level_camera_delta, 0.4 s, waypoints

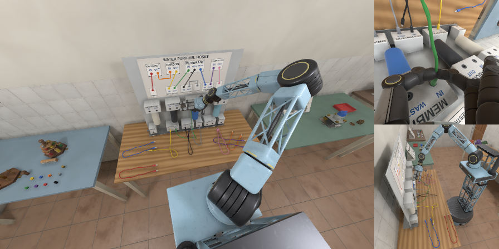R 29 747 794, -61 75 25, -79 -56 -24, 0, tips 0 -12 157, 30 109 170, 0 6 158, -30 105 172. Base. Head -16 50. Camera 1892, 0 77 64, 100 0 0

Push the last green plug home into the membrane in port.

R498500518500500500500t500515489i500496502m500476483r500491504 B500500500
